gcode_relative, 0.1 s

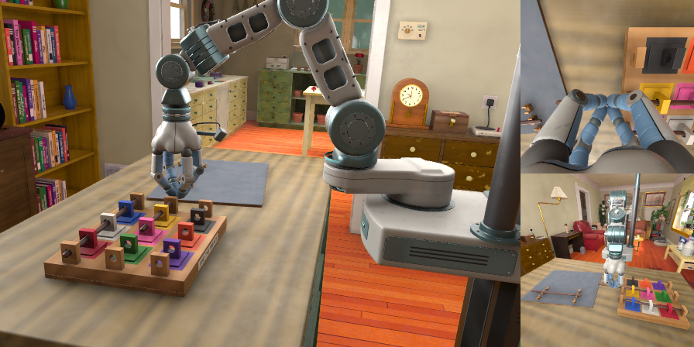R 588 109 68, -1 0 -100, 68 73 0, 5, tips 0 -12 156, 12 0 157, 0 12 157, -12 0 156. Base. Camera 230 978 396, 19 -94 -29, -98 -21 4

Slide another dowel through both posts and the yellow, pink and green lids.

G91 G1 X0.1 Y0.8 Z0.3 A0.0 B0.0 C0.0 S0.0
